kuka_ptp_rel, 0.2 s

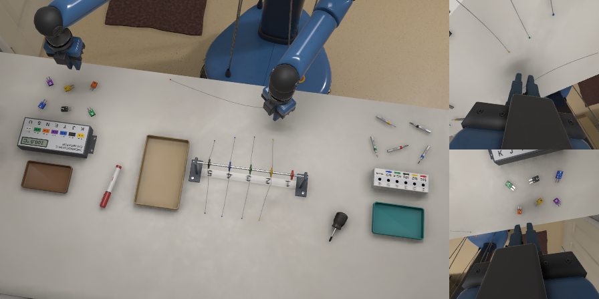R joints 34 39 54 0 -93 -40, 559 -532 942, 0 0 -100, 12 -99 0, 13. L joints -19 16 74 -1 -87 -17, 519 72 846, 4 0 -100, -59 -81 -3, 13. Torso joints 783. Camera 1125 58 2278, -30 -7 -95, -26 97 1

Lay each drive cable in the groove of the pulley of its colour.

R: PTP_REL {A1 -0.02, A2 0.05, A3 -0.13, A4 -0.01, A5 0.06, A6 0.02}
L: PTP_REL {A1 1.63, A2 -4.51, A3 5.56, A4 0.97, A5 -2.14, A6 -20.59}
